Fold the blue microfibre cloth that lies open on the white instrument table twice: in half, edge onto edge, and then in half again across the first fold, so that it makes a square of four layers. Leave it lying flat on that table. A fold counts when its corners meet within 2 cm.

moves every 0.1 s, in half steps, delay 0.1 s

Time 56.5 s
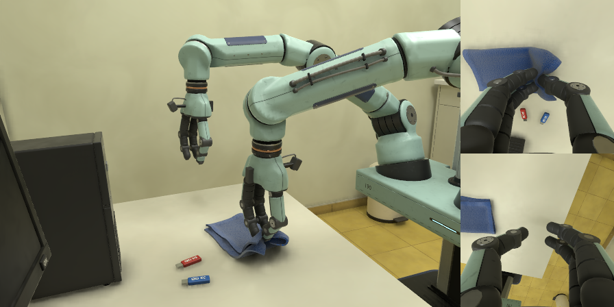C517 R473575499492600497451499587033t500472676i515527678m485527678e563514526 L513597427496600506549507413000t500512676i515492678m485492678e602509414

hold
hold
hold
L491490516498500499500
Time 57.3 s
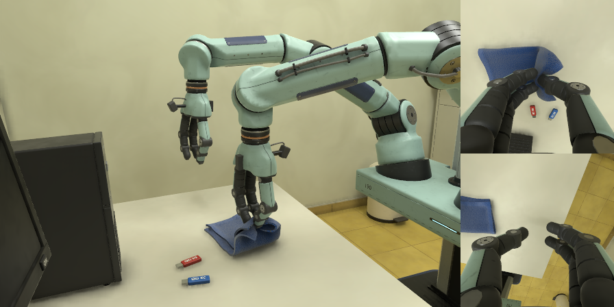C517 R473575499492600497451499587033t500472676i515527678m485527678e563514526 L508593437498600504549504413000t500512676i515492678m485492678e597512423

L460512576494500498500
L465528568
L472538553496500498500
L481538535
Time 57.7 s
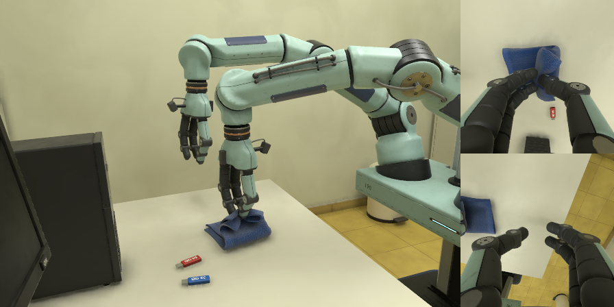C517 R473575499492600497451499587033t500472676i515527678m485527678e563514526 L500598451500600501549501413000t500512676i515492678m485492678e588520436

L488530523i500521489m500522489
L494514510500500500500t500482490i500511493m500512493
Lt500503498i500492499m500493499
L500498500t500518500i500479500m500479500
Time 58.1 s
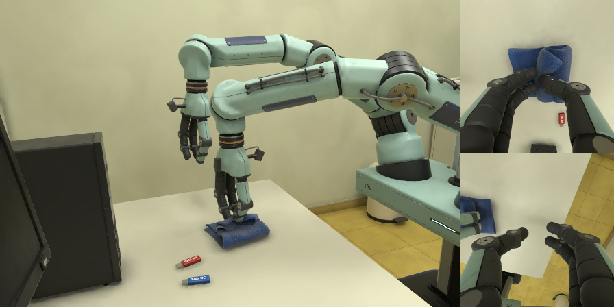C517 R473575499492600497451499587033t500472676i515527678m485527678e563514526 L498602454500600500550500413000t500512676i515491677m485490677e585523438

Lt500522501i500477501m500478501
Lt500519501m500481501
Lt500507501i500493501m500492501
Lt500501500m500499500
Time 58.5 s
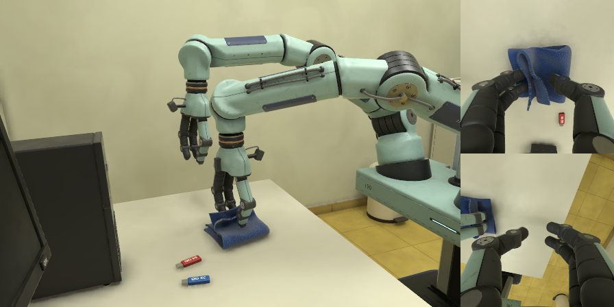C517 R473575499492600497451499587033t500472676i515527678m485527678e563514526 L499602454500600500550500413042t500533676i515469678m485468678e586523438

hold
Lt500499500
hold
hold
L501484498t500501500m500499500
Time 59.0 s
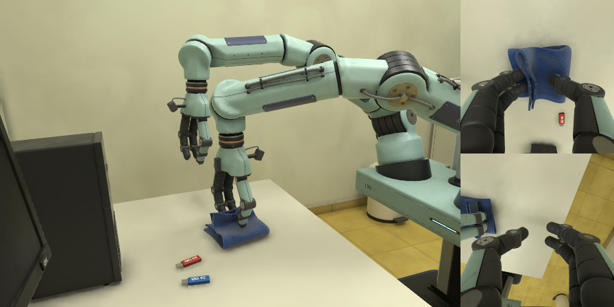C517 R473575499492600497451499587033t500472676i515527678m485527678e563514526 L499602454500600500549500413041t500532677i515469678m485469678e586523438

L503466497t500504500i500496500m500496500
L508446492t500508500i500493500m500492500e511480494
L516434483t500510500i500490500m500490500e518470488
L529426467t500511500i500489500m500489500e531454476
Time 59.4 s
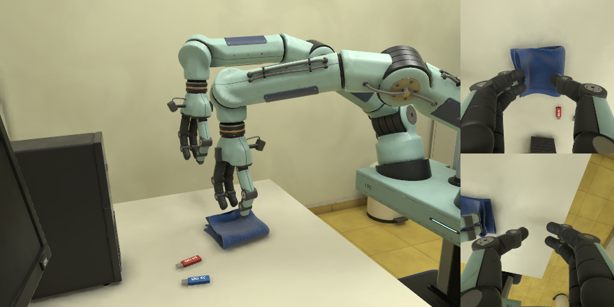C517 R473575499492600497451499587033t500472676i515527678m485527678e563514526 L500592452500600500549500413054t500539677i515463678m485463678e588519437

L542428455t500511500i500488500m500489500e544444466
L554438442t500512500i500488500m500488500e553440455
L561450436t500511500i500488500m500488500
L562464435m500492500
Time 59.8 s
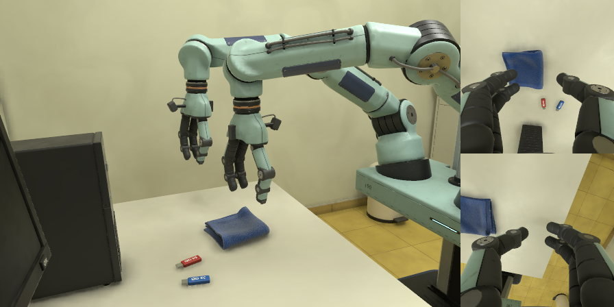C517 R473575499492600497451499587033t500472676i515527678m485527678e563514526 L511578440499600500549500413081t500553677i515449678m485449678e599506428

L558474439
L544484451
L531490467
L515496485
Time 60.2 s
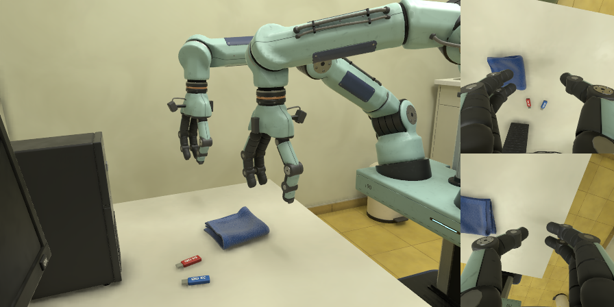C517 R473575499492600497451499587033t500472676i515527678m485527678e563514526 L521574430500600500550500413089t500556677i515445678m485445678e609499420

hold
L500500500
hold
hold
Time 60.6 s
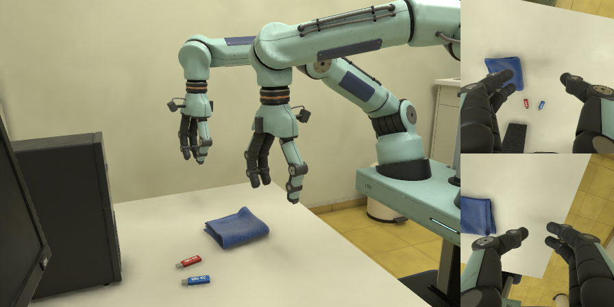C517 R473575499492600497451499587033t500472676i515527678m485527678e563514526 L521574429500600500549500413089t500556677i515445678m485445678e609499420

hold
hold
hold
hold
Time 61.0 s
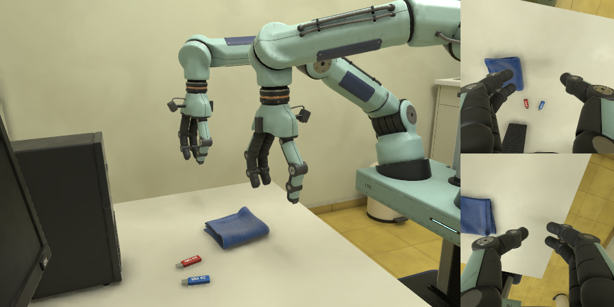C517 R473575499492600497451499587033t500472676i515527678m485527678e563514526 L521574429500600500549500413089t500556677i515445678m485445678e609499420

hold
hold
hold
hold
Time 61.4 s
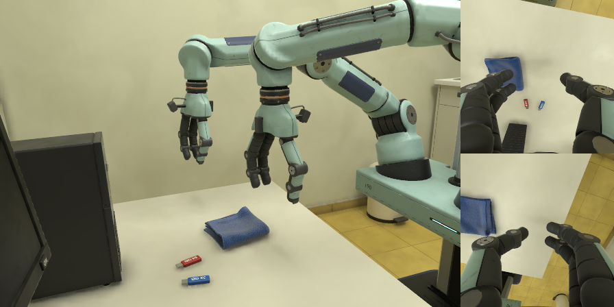C517 R473575499492600497451499587033t500472676i515527678m485527678e563514526 L521574429500600500549500413089t500556677i515445678m485445678e609499420

done
